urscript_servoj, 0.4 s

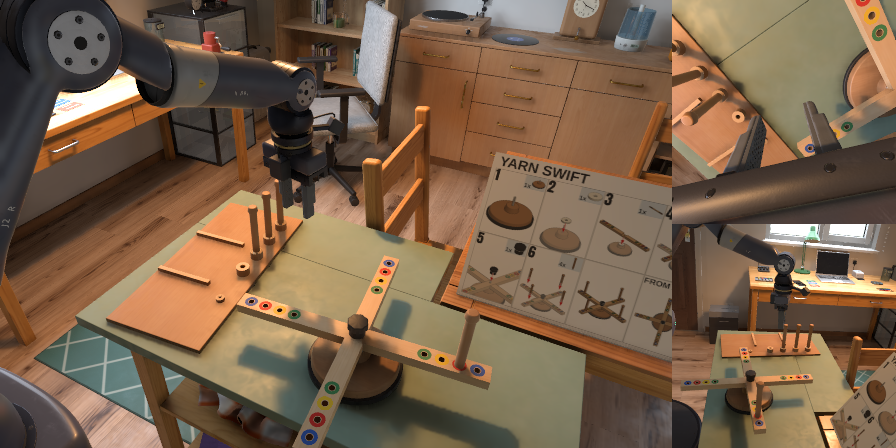R joints 14 47 60 -1 70 1, 616 -139 213, 5 -2 -100, -25 -97 1, 42. Torso joints 491. Base. Camera -12 -517 682, 74 35 -57, 45 -89 2
servoj([0.2412, 0.8277, 1.0424, -0.0098, 1.2156, 0.0114])
rq_move(157)
set_torso([0.491])
set_base([0.000, 0.000, 0.0000])

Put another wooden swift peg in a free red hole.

servoj([0.0857, 0.8978, 0.9898, -0.0058, 1.2345, 0.1653])
